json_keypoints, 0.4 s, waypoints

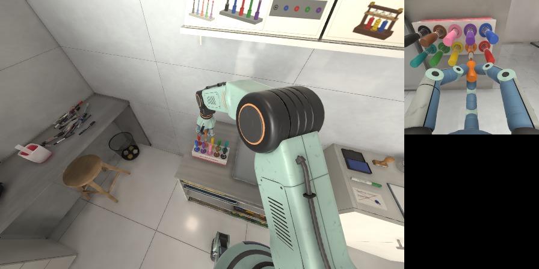R 492 355 195, 8 2 -100, 52 85 6, 12, tips 0 -14 145, 12 7 146, -13 7 145. Base. Camera 41 233 787, 58 19 -79, 31 -95 0
{"arm": {"points": [482.2, 352.4, 314.9, 483.3, 340.9, 194.4, 499.9, 368.3, 196.2], "thumb": [0.0, -13.9, 145.5], "index": [12.1, 6.8, 146.0], "middle": [-12.5, 6.9, 145.4]}, "base": [0.0, 0.0, 0.000]}

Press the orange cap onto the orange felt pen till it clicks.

{"arm": {"points": [483.5, 350.4, 285.6, 488.8, 345.5, 165.4, 499.0, 362.6, 166.8], "thumb": [0.0, -3.7, 140.3], "index": [-2.2, -1.9, 137.6], "middle": [1.4, -1.0, 137.5]}, "base": [-0.2, -0.1, 0.000]}
